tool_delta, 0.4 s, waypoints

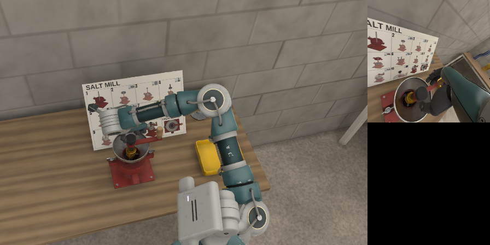R -81 1123 769, 0 100 0, 58 0 82, 52, tips 15 14 124, 24 80 125, 6 81 125, -10 41 66, -22 39 60. Base. Camera 2153, 8 80 60, 100 -10 0

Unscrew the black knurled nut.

R502499523499501501501t500500500i500500500m500500500r500500500l500500500 B500500500
